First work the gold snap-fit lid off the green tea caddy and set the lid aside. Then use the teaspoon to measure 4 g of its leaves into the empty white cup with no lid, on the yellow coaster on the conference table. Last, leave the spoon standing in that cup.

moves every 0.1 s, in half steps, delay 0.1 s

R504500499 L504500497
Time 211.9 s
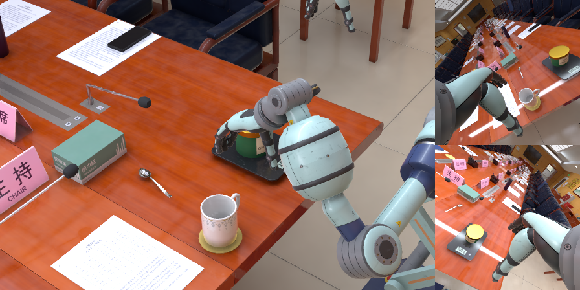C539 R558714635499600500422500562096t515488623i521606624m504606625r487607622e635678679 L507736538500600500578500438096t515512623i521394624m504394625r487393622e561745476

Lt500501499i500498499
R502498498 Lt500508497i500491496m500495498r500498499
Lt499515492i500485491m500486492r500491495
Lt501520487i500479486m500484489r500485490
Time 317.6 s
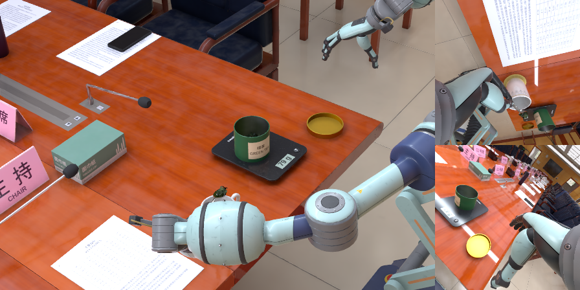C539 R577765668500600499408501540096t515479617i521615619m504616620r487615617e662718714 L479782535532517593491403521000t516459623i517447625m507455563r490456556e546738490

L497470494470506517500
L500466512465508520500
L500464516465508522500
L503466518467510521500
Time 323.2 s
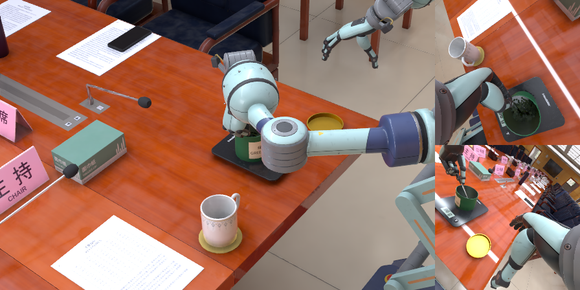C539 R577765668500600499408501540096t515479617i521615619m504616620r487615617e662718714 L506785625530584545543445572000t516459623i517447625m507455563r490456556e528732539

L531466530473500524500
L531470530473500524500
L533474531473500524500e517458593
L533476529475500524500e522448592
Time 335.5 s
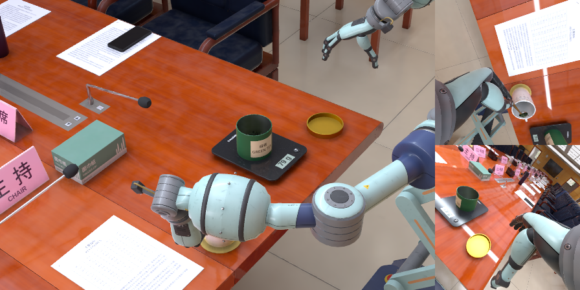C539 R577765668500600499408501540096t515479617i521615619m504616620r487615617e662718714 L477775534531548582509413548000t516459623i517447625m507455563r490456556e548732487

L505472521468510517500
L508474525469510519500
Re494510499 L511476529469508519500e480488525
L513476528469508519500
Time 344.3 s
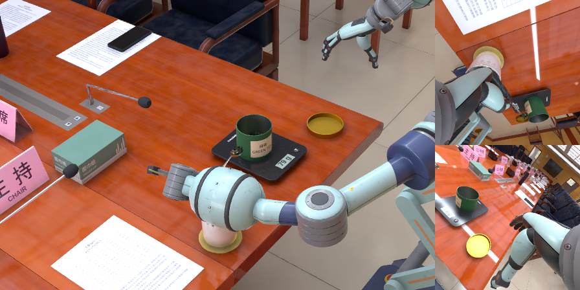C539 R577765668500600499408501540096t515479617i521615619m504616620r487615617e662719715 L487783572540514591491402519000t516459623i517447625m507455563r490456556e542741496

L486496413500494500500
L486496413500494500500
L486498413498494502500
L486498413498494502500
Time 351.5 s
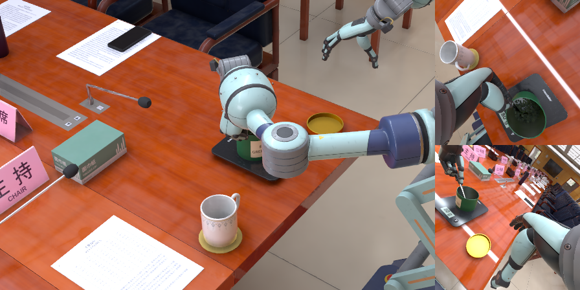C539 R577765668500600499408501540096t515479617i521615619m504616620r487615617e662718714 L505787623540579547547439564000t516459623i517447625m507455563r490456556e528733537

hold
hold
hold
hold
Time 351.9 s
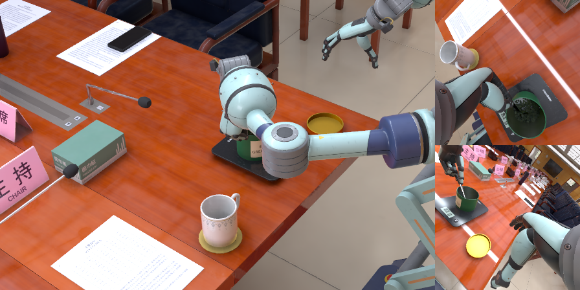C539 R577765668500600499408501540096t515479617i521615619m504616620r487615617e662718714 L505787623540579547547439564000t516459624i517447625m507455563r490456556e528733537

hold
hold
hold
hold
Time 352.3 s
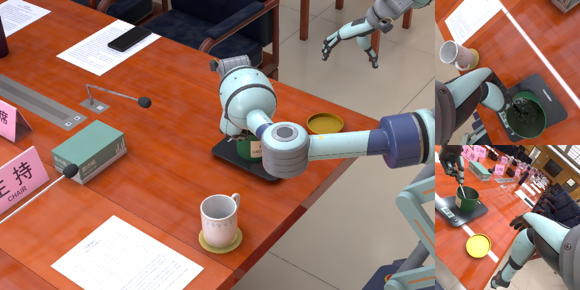C539 R577765668500600499408501540096t515479617i521615619m504616620r487615617e662718714 L505787623540579547547439564000t516459624i517447625m507455563r490456556e528733537

hold
hold
hold
hold
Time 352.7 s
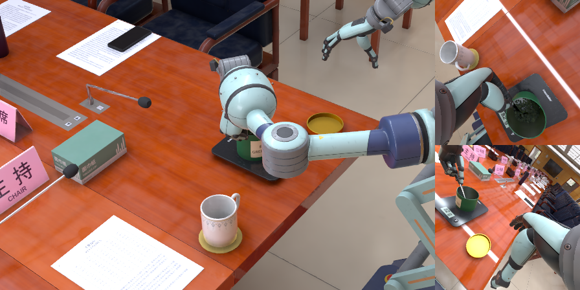C539 R577765668500600499408501540096t515479617i521615619m504616620r487615617e662718714 L505787623540579547547439564000t516459624i517447625m507455563r490456556e528733537

hold
hold
hold
hold
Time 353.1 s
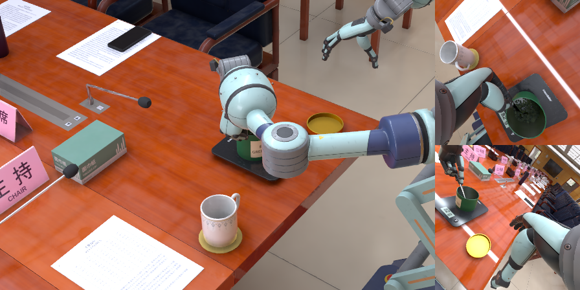C539 R577765668500600499408501540096t515479617i521615619m504616620r487615617e662718714 L505787623540579547547439564000t516459624i517447625m507455563r490456556e528733537

hold
hold
hold
hold
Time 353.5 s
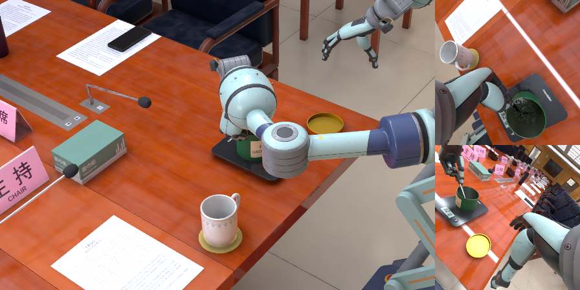C539 R577765668500600499408501540096t515479617i521615619m504616620r487615617e662718714 L505787623540579547547439564000t516459624i517447625m507455563r490456556e528733537

hold
hold
hold
hold
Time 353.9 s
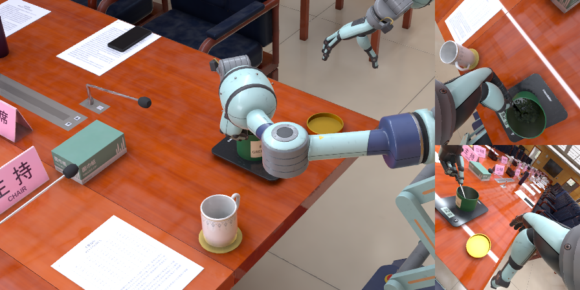C539 R577765668500600499408501540096t515479617i521615619m504616620r487615617e662718714 L505787623540579547547439564000t516459624i517447625m507455563r490456556e528733537

hold
hold
hold
hold
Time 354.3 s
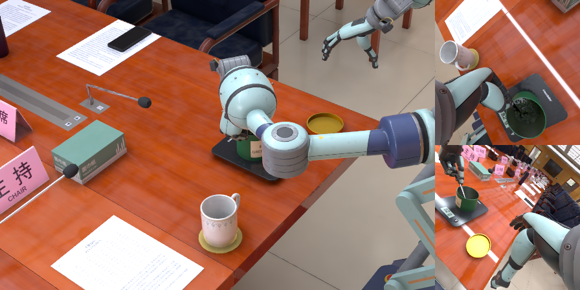C539 R577765668500600499408501540096t515479617i521615619m504616620r487615617e662718714 L505787623540579547547439564000t516459624i517447625m507455563r490456556e528733537

hold
hold
hold
hold
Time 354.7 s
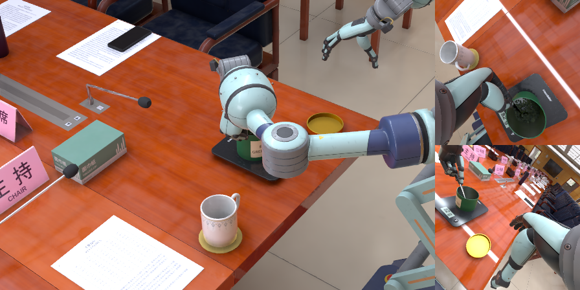C539 R577765668500600499408501540096t515479617i521615619m504616620r487615617e662718714 L505787623540579547547439564000t516459624i517447625m507455563r490456556e528733537

hold
hold
hold
hold
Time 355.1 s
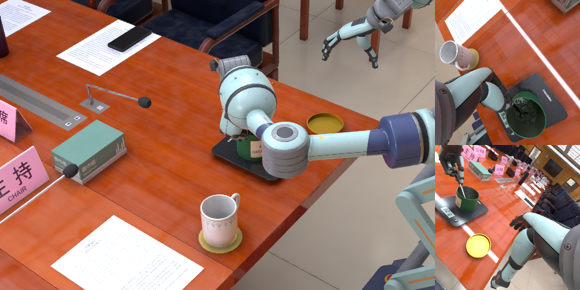C539 R577765668500600499408501540096t515479617i521615619m504616620r487615617e662718714 L505787623540579547547439564000t516459624i517447625m507455563r490456556e528733537

hold
hold
hold
hold
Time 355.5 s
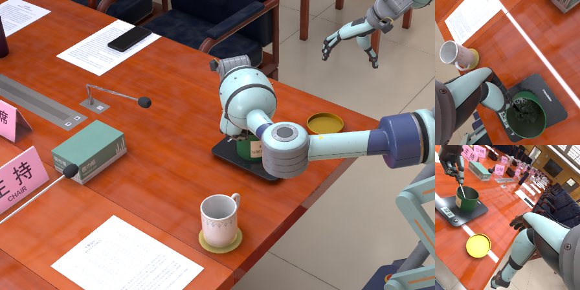C539 R577765668500600499408501540096t515479617i521615619m504616620r487615617e662718714 L505787623540579547547439564000t516459624i517447625m507455563r490456556e528733537

hold
hold
hold
hold
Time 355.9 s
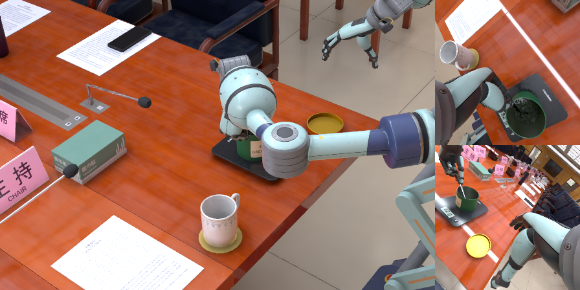C539 R577765668500600499408501540096t515479617i521615619m504616620r487615617e662718714 L505787623540579547547439564000t516459624i517447625m507455563r490456556e528733537

hold
hold
hold
hold
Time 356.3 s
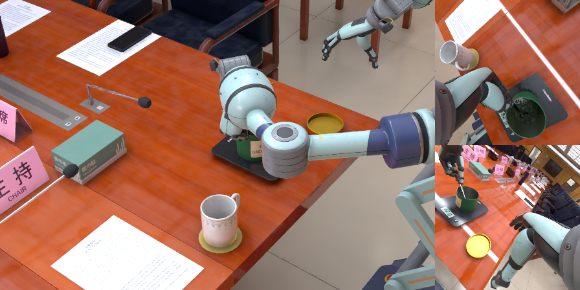C539 R577765668500600499408501540096t515479617i521615619m504616620r487615617e662718714 L505787623540579547547439564000t516459624i517447625m507455563r490456556e528733537

hold
hold
hold
hold
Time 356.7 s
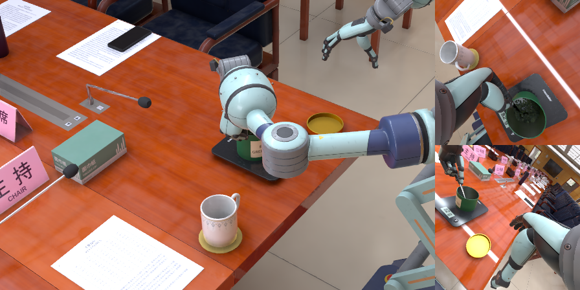C539 R577765668500600499408501540096t515479617i521615619m504616620r487615617e662718714 L505787623540579547547439564000t516459624i517447625m507455563r490456556e528733537

hold
hold
hold
hold
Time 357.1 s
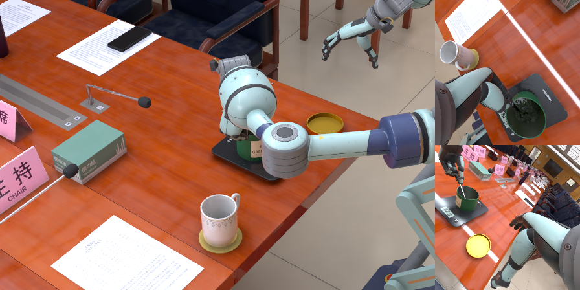C539 R577765668500600499408501540096t515479617i521615619m504616620r487615617e662718714 L505787623540579547547439564000t516459624i517447625m507455563r490456556e528733537

hold
hold
hold
hold
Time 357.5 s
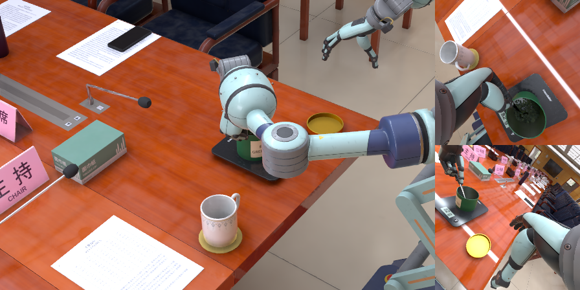C539 R577765668500600499408501540096t515479617i521615619m504616620r487615617e662718714 L505787623540579547547439564000t516459624i517447625m507455563r490456556e528733537

hold
hold
hold
hold
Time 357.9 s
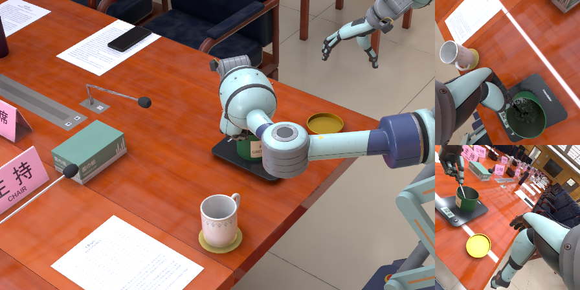C539 R577765668500600499408501540096t515479617i521615619m504616620r487615617e662718714 L505787623540579547547439564000t516459624i517447625m507455563r490456556e528733537

hold
hold
hold
hold
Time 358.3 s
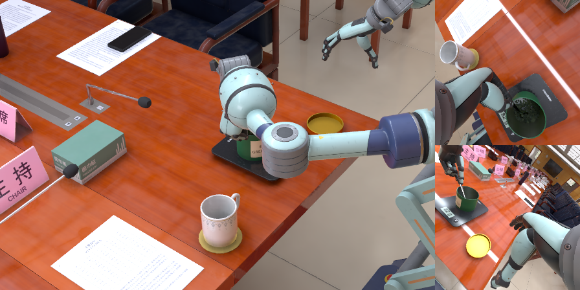C539 R577765668500600499408501540096t515479617i521615619m504616620r487615617e662718714 L505787623540579547547439564000t516459624i517447625m507455563r490456556e528733537

hold
hold
hold
hold
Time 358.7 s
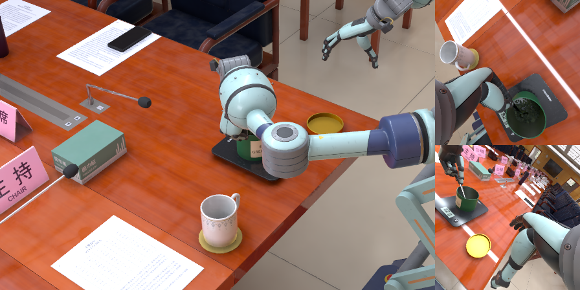C539 R577765668500600499408501540096t515479617i521615619m504616620r487615617e662718714 L505787623540579547547439564000t516459624i517447625m507455563r490456556e528733537

hold
hold
L499498494505500495500
L495496491510500488500
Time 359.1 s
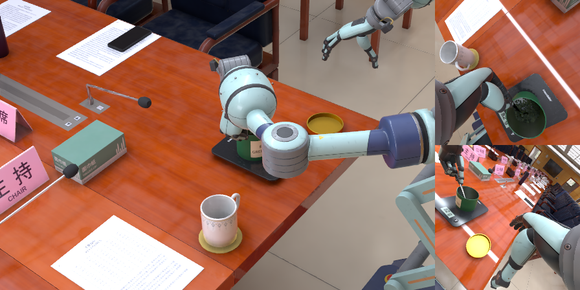C539 R577765668500600499408501540096t515479617i521615619m504616620r487615617e662718714 L505787623540579547547438563000t516459624i517447625m507455563r490456556e528733537

L492496489512500486500
L492496489512500488500
L492496489512500488500
L492496487512500486500
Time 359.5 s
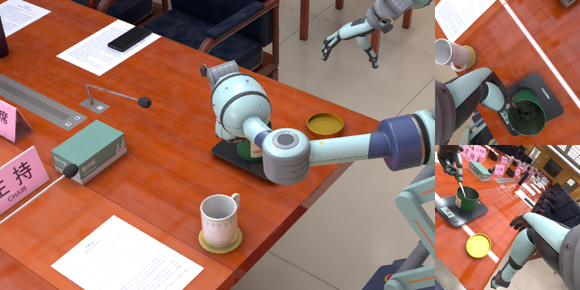C539 R577765668500600499408501540096t515479617i521615619m504616620r487615617e662718714 L503786621548570553540429558000t516459624i517447625m507455563r490456556e528735534

L488500486515500481500
L485502484521500479500t503482492
L483508482523500476500
L479510481524500474500
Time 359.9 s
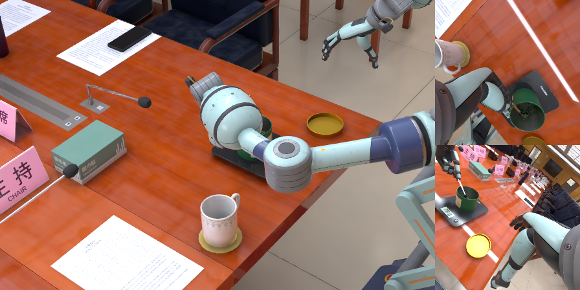C539 R577765668500600499408501540096t515479617i521615619m504616620r487615617e662718714 L500786619557555562529417548000t516459624i517447625m507455563r490456556e529738531

L479510483524500472500
L481510485524498474500
L485500484523494478500
L491488481519490481500
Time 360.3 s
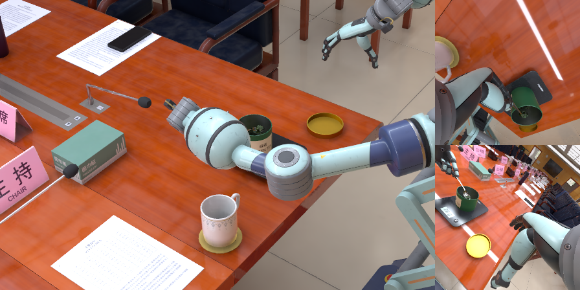C539 R577765668500600499408501540096t515479617i521615619m504616620r487615617e662718714 L495788616565530570510406532000t516459623i517447625m507455563r490456556e529744531

L493480479518486483500
L495480481514486486500
L498486486509492493500
L503494493504498497500
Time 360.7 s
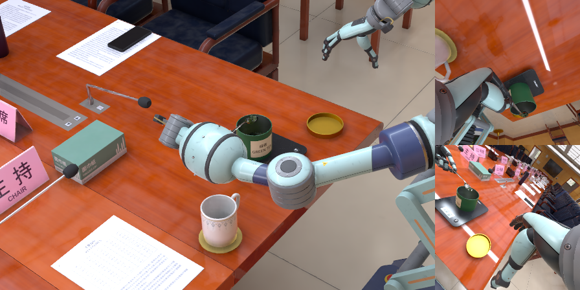C539 R577765668500600499408501540096t515479617i521615619m504616620r487615617e662718714 L493784613561514578496402521000t516459623i517447625m507455563r490456556e530746527

hold
hold
hold
hold
